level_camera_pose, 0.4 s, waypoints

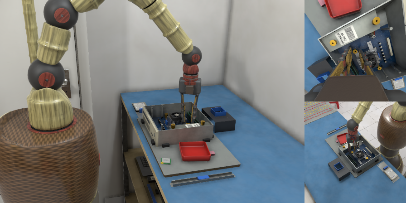R 162 604 1266, 0 100 0, -99 0 15, 26. Camera 686, 0 39 92, 100 -1 0
R541651567500600500401500515026

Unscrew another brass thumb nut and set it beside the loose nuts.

R541657567500600500401500515026
